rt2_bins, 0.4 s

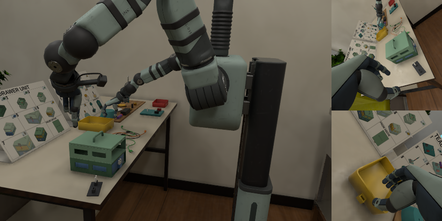R 636 -395 878, 11 2 -99, 98 19 11, 36, tips 12 15 104, 17 63 105, 3 63 105, -11 64 102. L 406 309 1094, -1 0 -100, -46 89 0, 19, tips 12 -17 104, 13 -61 105, 5 -37 63, -9 -34 55. Base. Camera 29 910 1323, 21 -94 -27, -97 -22 4

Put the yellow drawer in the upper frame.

0 124 131 104 128 128 128 141 128 128 128 128 128 128 128 128 128 128 128 128 128 128 128 128 128 128 194 128 128 128 128 128 128 128 128 128 128 128 128 128 128 128
